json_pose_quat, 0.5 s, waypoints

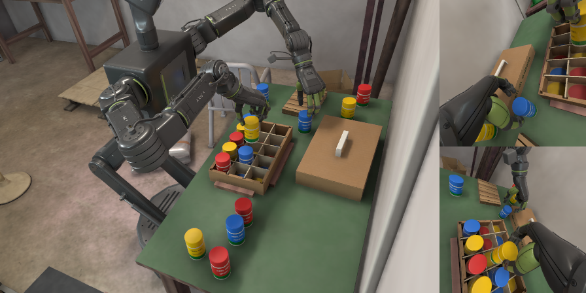R 386 -40 163, 0 0 -100, 70 71 0, 40, tips 15 18 125, 24 73 126, 7 73 125, -10 43 56, -22 42 51. L 506 154 103, 0 0 -100, -71 71 0, 56, tips 15 -11 125, 24 -82 125, 6 -82 125, -10 -40 66, -21 -39 59. Base. Camera 750 -857 821, -39 65 -65, 89 44 -10
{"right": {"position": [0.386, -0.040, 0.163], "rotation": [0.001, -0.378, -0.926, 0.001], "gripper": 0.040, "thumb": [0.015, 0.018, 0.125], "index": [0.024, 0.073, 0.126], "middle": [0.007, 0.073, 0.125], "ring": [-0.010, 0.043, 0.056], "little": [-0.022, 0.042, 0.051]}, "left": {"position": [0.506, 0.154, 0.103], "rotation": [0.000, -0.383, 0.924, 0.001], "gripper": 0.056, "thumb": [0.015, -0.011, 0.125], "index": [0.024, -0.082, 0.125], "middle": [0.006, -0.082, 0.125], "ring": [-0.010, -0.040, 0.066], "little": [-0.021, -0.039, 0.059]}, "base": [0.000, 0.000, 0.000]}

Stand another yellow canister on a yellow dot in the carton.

{"right": {"position": [0.385, -0.042, 0.137], "rotation": [-0.009, -0.382, -0.924, -0.006], "gripper": 0.025, "thumb": [0.016, 0.036, 0.121], "index": [0.023, 0.064, 0.124], "middle": [0.006, 0.064, 0.123], "little": [-0.021, 0.042, 0.051]}, "left": {"position": [0.505, 0.153, 0.077], "gripper": 0.058, "thumb": [0.015, -0.010, 0.125], "index": [0.024, -0.084, 0.125], "middle": [0.006, -0.084, 0.125]}}
